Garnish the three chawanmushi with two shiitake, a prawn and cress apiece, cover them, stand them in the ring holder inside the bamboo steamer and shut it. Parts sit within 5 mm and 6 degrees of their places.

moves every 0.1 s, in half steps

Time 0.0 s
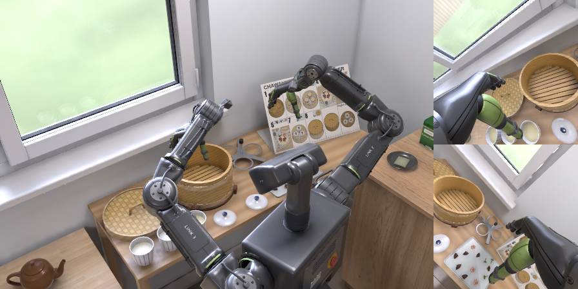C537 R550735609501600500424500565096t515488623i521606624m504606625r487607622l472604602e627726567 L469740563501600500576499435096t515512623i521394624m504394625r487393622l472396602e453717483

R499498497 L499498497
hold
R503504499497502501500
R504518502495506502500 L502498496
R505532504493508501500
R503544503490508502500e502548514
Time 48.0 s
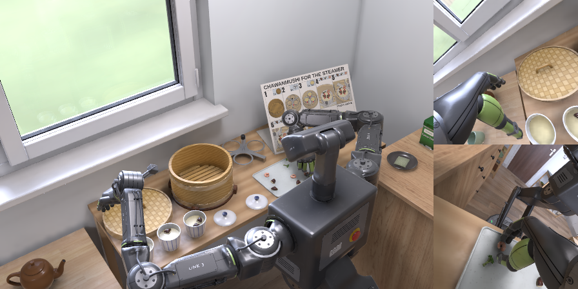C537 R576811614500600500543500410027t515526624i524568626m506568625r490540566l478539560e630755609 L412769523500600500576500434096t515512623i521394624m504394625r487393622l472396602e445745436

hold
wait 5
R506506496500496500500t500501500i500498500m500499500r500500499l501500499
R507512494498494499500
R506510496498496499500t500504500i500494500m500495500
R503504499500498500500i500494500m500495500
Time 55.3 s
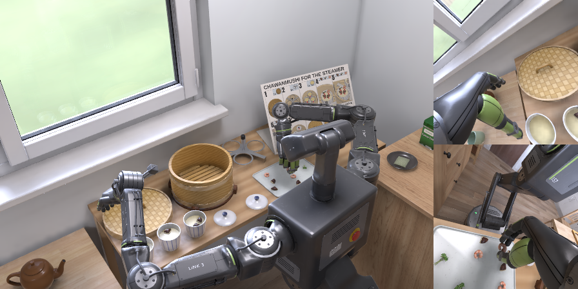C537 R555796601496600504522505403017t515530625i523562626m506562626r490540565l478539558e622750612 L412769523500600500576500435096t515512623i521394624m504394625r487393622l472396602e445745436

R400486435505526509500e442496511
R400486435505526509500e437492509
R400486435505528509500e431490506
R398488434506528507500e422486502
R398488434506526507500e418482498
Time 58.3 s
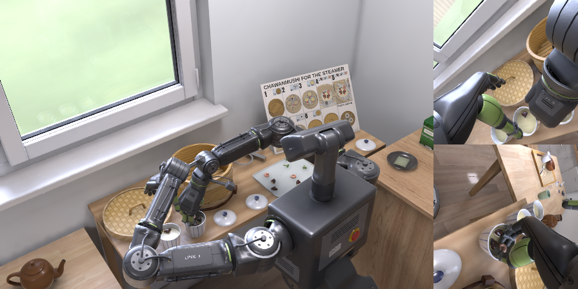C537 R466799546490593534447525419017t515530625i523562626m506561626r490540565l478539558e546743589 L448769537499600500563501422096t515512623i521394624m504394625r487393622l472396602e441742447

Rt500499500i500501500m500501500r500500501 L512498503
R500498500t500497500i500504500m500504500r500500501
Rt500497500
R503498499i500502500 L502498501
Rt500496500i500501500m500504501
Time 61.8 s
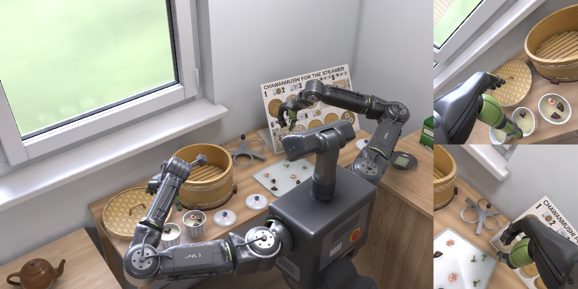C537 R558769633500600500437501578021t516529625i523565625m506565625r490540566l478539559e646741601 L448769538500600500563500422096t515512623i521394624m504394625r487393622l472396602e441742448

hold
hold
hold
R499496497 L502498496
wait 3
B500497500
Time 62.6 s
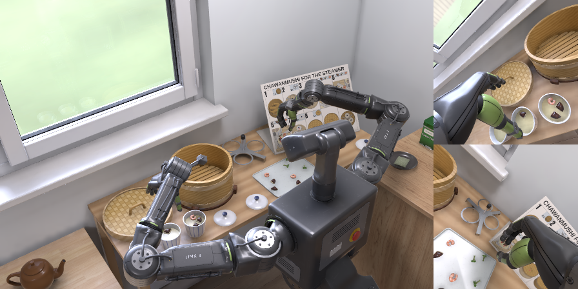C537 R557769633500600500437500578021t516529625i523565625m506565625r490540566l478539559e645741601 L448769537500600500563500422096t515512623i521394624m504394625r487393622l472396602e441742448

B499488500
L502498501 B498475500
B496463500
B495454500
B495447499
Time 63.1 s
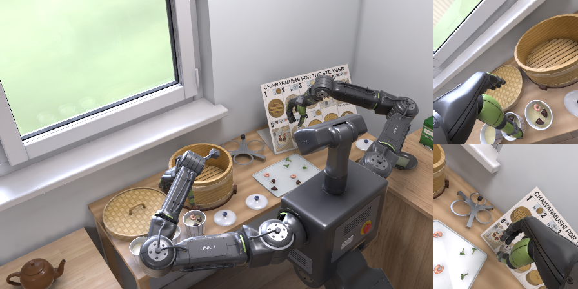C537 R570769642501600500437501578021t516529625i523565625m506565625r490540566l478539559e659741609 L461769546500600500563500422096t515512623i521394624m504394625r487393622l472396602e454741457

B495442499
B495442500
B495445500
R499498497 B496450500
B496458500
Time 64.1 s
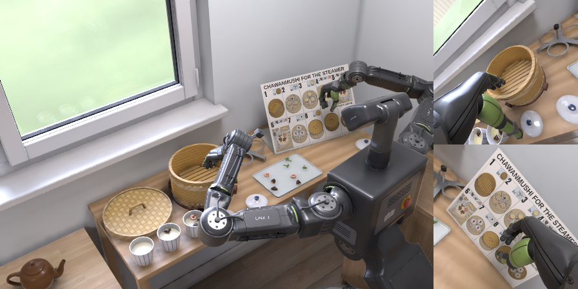C537 R603769664500600500437500578021t516529625i523565625m506565625r490540566l478539559e691741632 L494769568500600500563500422096t515512623i521394624m504394625r487393622l472396602e487742478

hold
hold
hold
hold
hold
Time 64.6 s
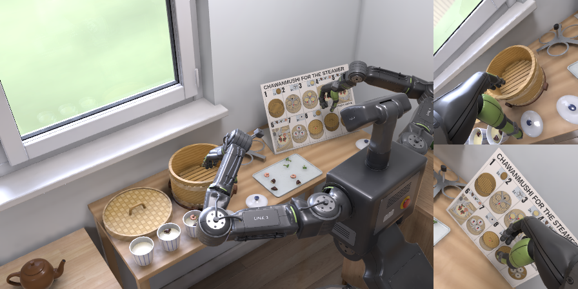C537 R603769664500600500437501578021t516529625i523565625m506565625r490540566l478539559e691741631 L494769568500600500563500422096t515512623i521394624m504394625r487393622l472396602e487742478

hold
hold
Li501500500r500513501l500504502
Li502500500m501500500r500540494l502524507
Li502500500m502500500r502561468l506556494
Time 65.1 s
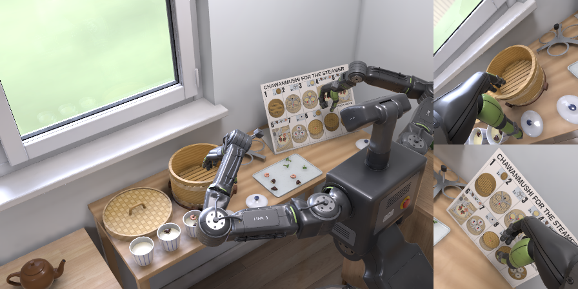C537 R603769664500600500437501578021t516529625i523565625m506565625r490540566l478539559e691741631 L494769568500600500563500422096t515512623i522395624m504394625r487410622l472403606e487742478

Lr503551451l507560465
Lr502525453l505538454
Lr501505474l501509466
Ll500499486
Lt500498501i501503501m500502500r500500497l500499494
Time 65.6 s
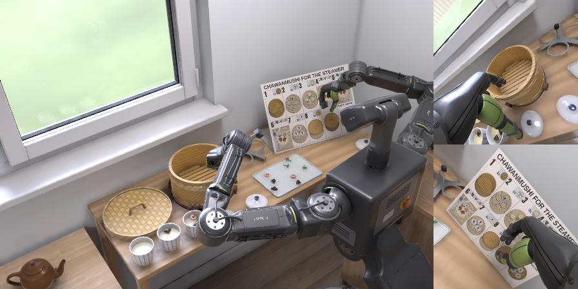C537 R603769664500600500437501578021t516529625i523565625m506565625r490540566l478539559e691741631 L494769568500600500563500422096t515512623i523394624m506394625r490460567l478461563e487742478

L514498508500494500500t500488501i501515501m500512500
L532498521500484500500
L555500538500472500500t500487501i500511500m500512500
L575500553500462500500t500488500i500510500m500512500
L587500561500456500500t500487500i500512500m500512500e513452642
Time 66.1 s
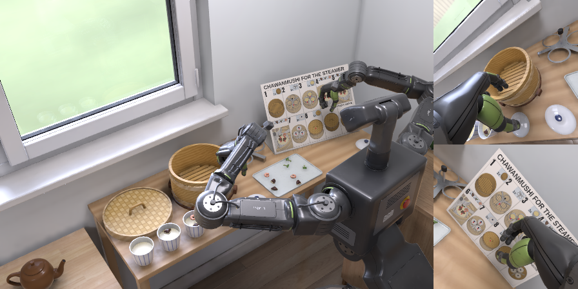C537 R603769664501600500437500578021t516529625i523565625m506565625r490540566l478539559e691741631 L505769576500600500577500436071t515496625i524412626m506410625r490460566l478461559e486737496

L591500565500454500500t500489500i500511500m500512500e535428645
L592500563500454500500t500489500i500512500m500512500e558414638
L593502562500452500500t500490500i500505500m500512500e580412630
L589516560500454500500t500491500i500506500m500505500e593422619
L582534557500456500500t500497500i500504500m500505500e601440607
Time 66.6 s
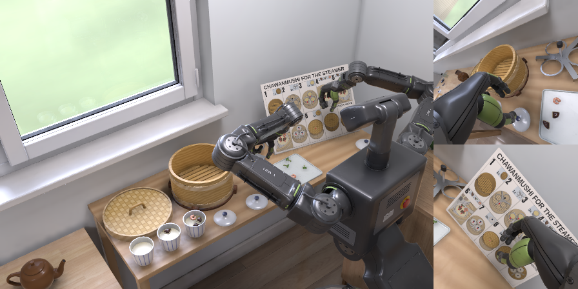C537 R603769664500600500437501578021t516529625i523565625m506565625r490540566l478539559e691741631 L530771594500600499597500476038t515480625i524426626m506428625r490460566l478461559e503716533

L566558547502464501500t500497500e589470590
L549582533503474499500t500496499i499503499m500504499e562512576
L529598518501484498500t500499500i500501500m501501500e531542558
L512602508t500499500e513554545
L504586500
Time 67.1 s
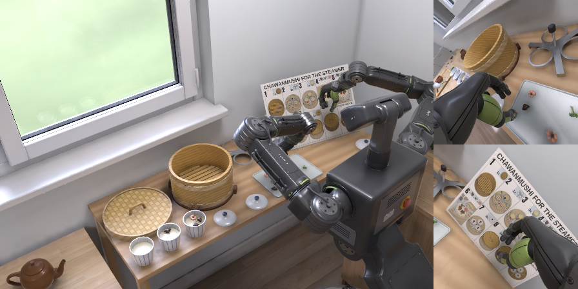C537 R603769664500600500437501578021t516529625i523565625m506565625r490540566l478539559e691741632 L542794603500600499600500498031t515476624i524431626m507430625r490460566l478461559e517720552

L502564496
L502536496e493534510
hold
L499500497
hold
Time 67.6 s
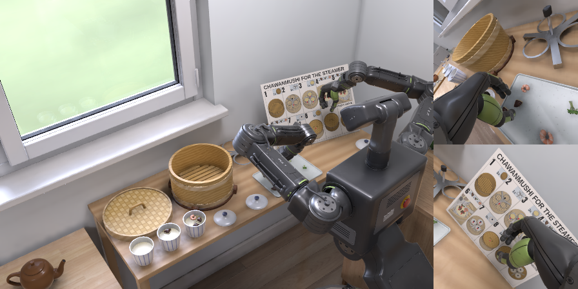C537 R603769664500600500437500578021t516529625i523565625m506565625r490540566l478539559e691741631 L542804603500600500600500497031t515476624i524431626m507430625r490460566l478461559e516727555

L499498497
hold
hold
L497496497
hold
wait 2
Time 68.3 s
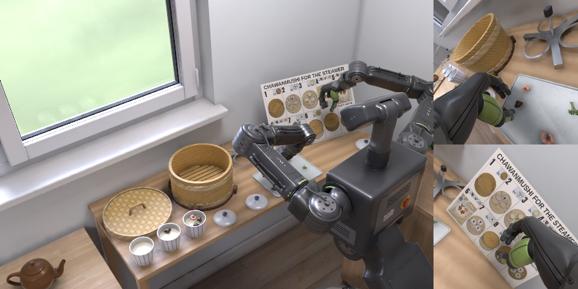C537 R603769664500600500437501578021t516529625i523565625m506565625r490540566l478539559e691741631 L542803603500600500600500497031t515476624i524431626m507430625r490460566l478461559e516726554

L499514506502494501500
L497528512503490499500
L499530508501492498500
L499520502
L499510497
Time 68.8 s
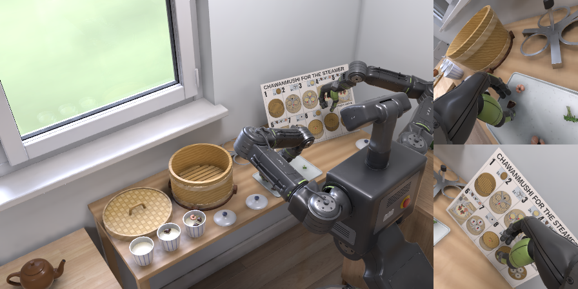C537 R603769664500600500437501578021t516529625i523565625m506565625r490540566l478539559e691741631 L541810605500600500600500503031t515476624i524431626m507430625r490460566l478461559e517731557

hold
hold
hold
L501500498
L501504498
L499508497
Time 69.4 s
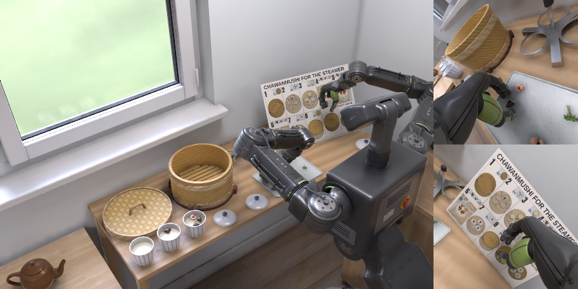C537 R603769664500600500437500578021t516529625i523565625m506565625r490540566l478539559e691741631 L542811605500600500600500503031t515476624i524431626m507430625r490460566l478461559e517732557

L499510497
L499510497500502500500
L499498497500500500500
hold
hold
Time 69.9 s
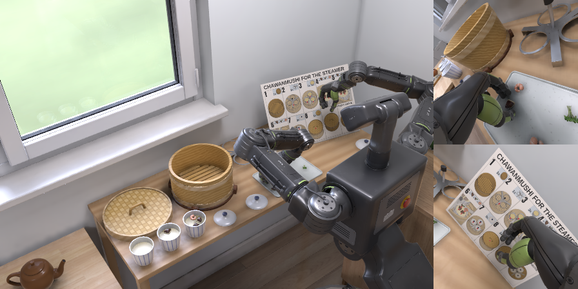C537 R603769664500600500437501578021t516529625i523565625m506565625r490540566l478539559e691741631 L541812605500600500600500503031t515476624i524431626m507430625r490460566l478461559e517732557

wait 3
L502498496
L503494497500502500500
L503492499t500496500i500504500m500504500
L501494498500502500500t500497499i500503499m499502499r500499499l501500499
Lt500497499r500499498l501500498
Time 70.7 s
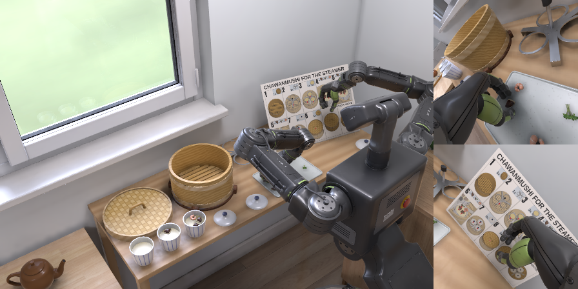C537 R603769664500600500437501578021t516529625i523565625m506565625r490540566l478539559e691741631 L542811605500600500600500501026t515473624i524433625m507433625r490460566l478461559e517732557

Lt500499500i500502500m500501500r500500501l501500500
Lt500499500r500500499l500500499
Lt500499500r500500499
Lt500499500m500501500r500500501l500500501
Lt500499500i500501500r500500501l500500501
Lt499502501i499500500r500500502
L499504497t499500500i500499500l500500501
L499508497t500496500i500505500m500505500
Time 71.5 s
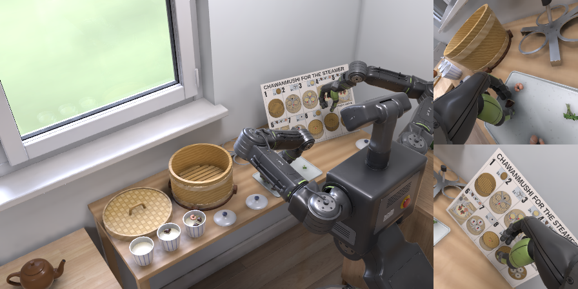C537 R603769664500600500437500578021t516529625i523565625m506565625r490540566l478539559e691741631 L542812605500600500600500501023t515472624i524435625m506434625r490460566l478461560e517732557

Lt500495500
Li500506500m500505500
Lt500496500i500506500m500505500
Lt500496500i500506500m500505500
Lt500495500i500506500m500505500
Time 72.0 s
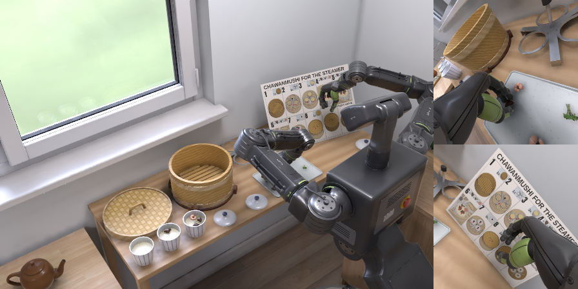C537 R603769664500600500437500578021t516529625i523565625m506565625r490540566l478539559e691741631 L542812605500600500600500501011t515468625i524443626m506442626r490460566l478461560e517732557

Lt500499500m500501500
Lt500496499i499502499m500501499r500500499l501500499
Lr500500497l501500498
L502504496l501500497
hold
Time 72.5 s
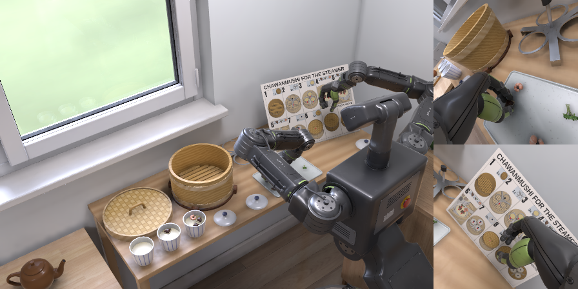C537 R603769664500600500437501578021t516529625i523565625m506565625r490540566l478539559e691741631 L542812605500600500600500501010t515467625i524444626m507441626r490460564l479461557e517732557

L500502496
L499498497
L499496497
L499490497
L502470496
L502446496
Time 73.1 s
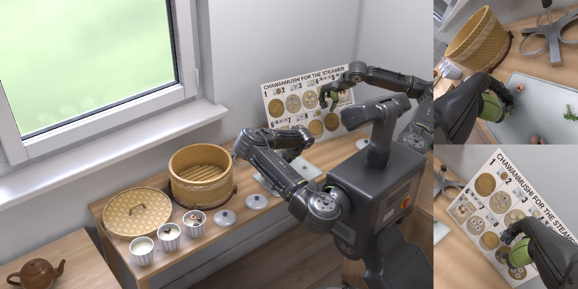C537 R603769664500600500437501578021t516529625i523565625m506565625r490540566l478539559e691741631 L542809605500600500600500501010t515467625i524444626m507441626r490460563l479461557e517731557

L499414497
L499392497e504440477
L494382493499504502500e503434469
L486384487499510502500e493440457
L465398471500528500500e466446430
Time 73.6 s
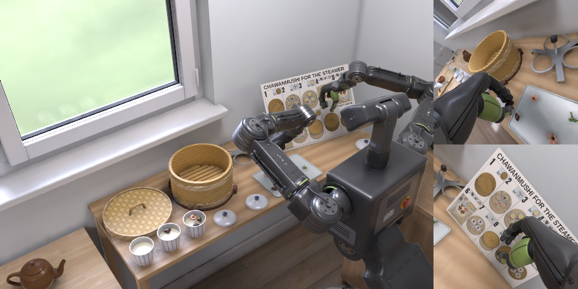C537 R603769664500600500437501578021t516529625i523565625m506565625r490540566l478539559e691741631 L540781604499600500600501497010t515467625i524444626m507441626r490460563l479461557e516716548

L441418456500548500500e448442396
L421452442498560499500e429466369
L415480435498568499500e413514358
L414500433500572500500e410556350
L411510434500572500500e425574341
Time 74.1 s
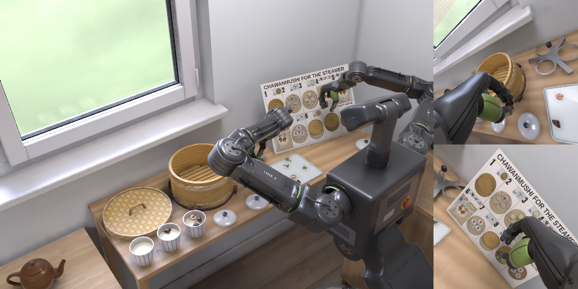C537 R603769664500600500437500578021t516529625i523565625m506565625r490540566l478539559e691741631 L520770589500600500582500443010t515467625i524444626m507441626r490460563l479461557e495714512

L411512434498570499500e449580341
L413512435500570500500e472580347
L417512436500568500500
L420510440500564500500
L423510443500564500500
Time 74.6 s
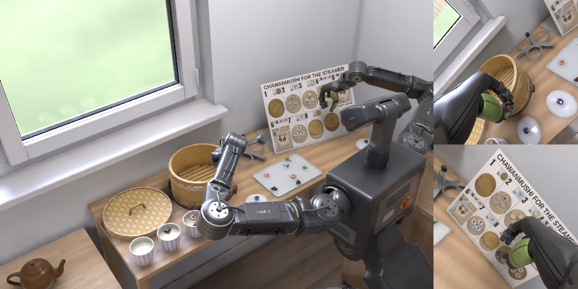C537 R603769664500600500437500578021t516529625i523565625m506565625r490540566l478539559e691741631 L496773572501600500532499405010t515467625i524444626m507441626r490460563l479461557e489735475

L423510443499564502500
L423510443499564502500
L421510442500564500500
L417510441500566500500
L416512438500570500500e494496519
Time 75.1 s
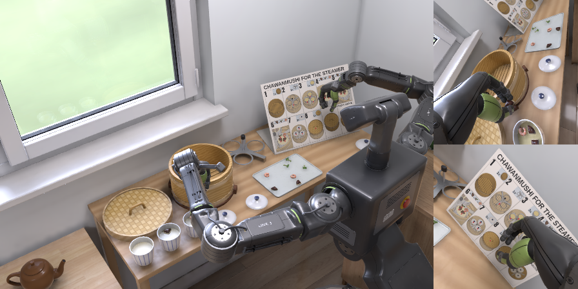C537 R603769664500600500437500578021t516529625i523565625m506565625r490540566l478539559e691741631 L474777556501600499472500404010t515467625i524444626m507441626r490460563l479461557e491743466

L414512437502572501500
L413510439501572503500
L417516441499570502500
L427528447497562501500e484494585
L435542453497554501500e487500593
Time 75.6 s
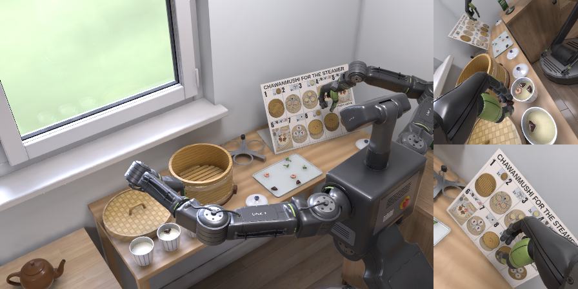C537 R603769664500600500437500578021t516529625i523565625m506565625r490540566l478539559e691741631 L451782540501600501420501440010t515467625i524444626m507441626r490460563l479461557e486741482

L458548468499538502500
L481552483499520502500
L494534493497508503500
L501512498
L503500499
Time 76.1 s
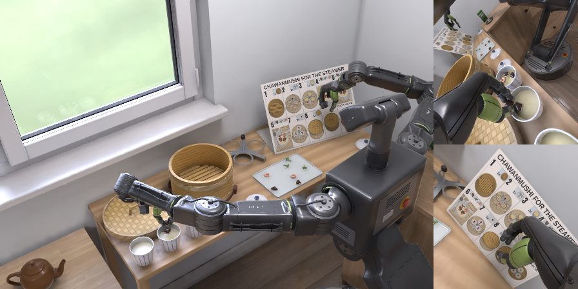C537 R603769664500600500437500578021t516529625i523565625m506565625r490540566l478539559e691741631 L445792535500600500410501456010t515467625i524444626m507441626r490460563l479461557e485744492

hold
hold
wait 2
L504498502
hold
hold
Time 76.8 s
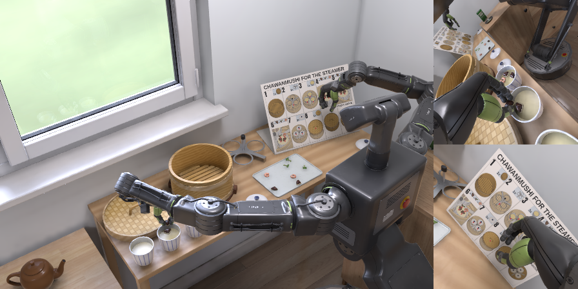C537 R603769664500600500437501578021t516529625i523565625m506565625r490540566l478539559e691741631 L445792535500600500410500456010t515467625i524444626m507441626r490460563l479461557e485744492

hold
L501500478
L501504459
L502510452
L501518459502500501500
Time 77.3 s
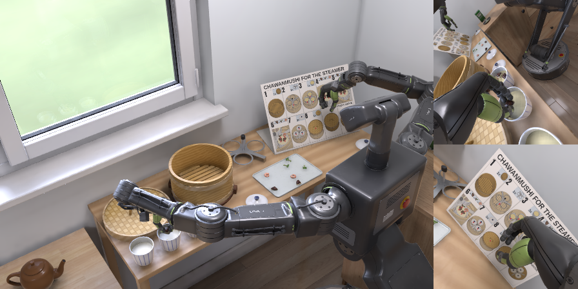C537 R603769664500600500437500578021t516529625i523565625m506565625r490540566l478539559e691741631 L445795527500600500410500456010t515467625i524444626m507441626r490460563l479461557e485745486

L500522476502500505500
L501520494504500511500
L500510500507500519500
L501502498508500526500
L501498498510500526500
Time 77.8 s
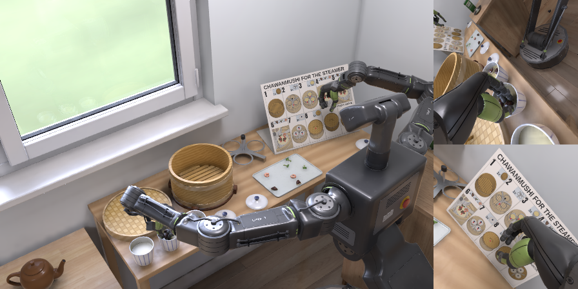C537 R603769664501600500437501578021t516529625i523565625m506565625r490540566l478539559e691741631 L444799526484599505411488456009t515467625i524444626m507441626r490460563l479461557e487747475

L501498498509500524500
L501498498504500515500
Lt501498499i500501499r500499499
L502498501t500499500i500501500m500501500r500500499
Lt500501500i500499500m500499500r500500501
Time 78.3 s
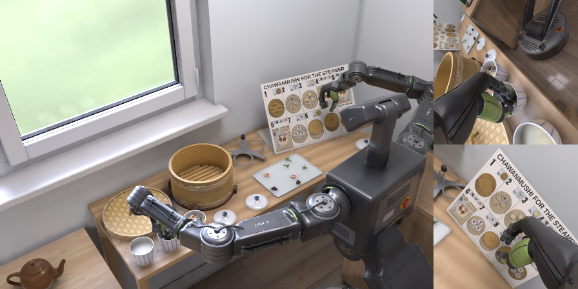C537 R603769664500600500437501578021t516529625i523565625m506565625r490540566l478539559e691741631 L444799526475597508413481455010t515467624i524444626m507441626r490460563l479461557e489747468

Lt500503500i500498500m500498500r500500501
hold
hold
hold
hold
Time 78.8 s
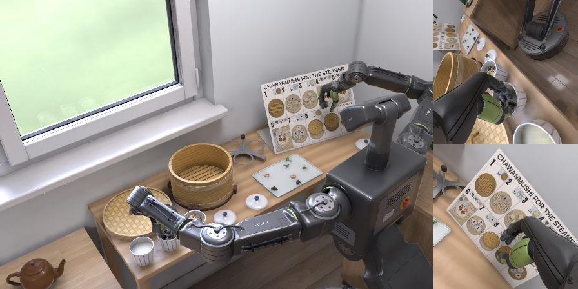C537 R603769664500600500437501578021t516529625i523565625m506565625r490540566l478539559e691741631 L444799526475597508413481455012t515468624i524442626m507439626r490460564l479461557e489747468

L501494498t500502501
L501474498t500503501
L505452502e502480501
L522432514501506498500t500499500i500497500l500500501
L543424530499512497500t500503500i500492500m500495500r500500501l500500502
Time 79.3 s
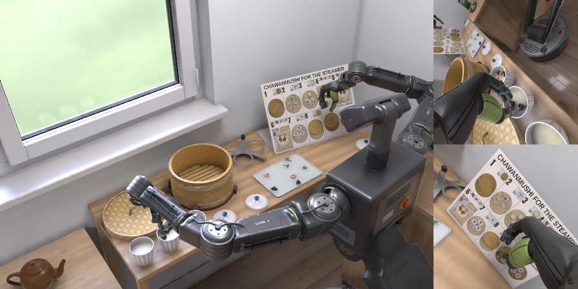C537 R603769664501600500437500578021t516529625i523565625m506565625r490540566l478539559e691741631 L447787528476597509411482458015t515470625i524440626m507439626r490460564l479461557e489744469

L566446547497518497500t500505500i500490500m500493500r500500502
L585476560497522497500
L592494563496524494500l500500501
L593496566497526492500
L593496566498526495500e491488535
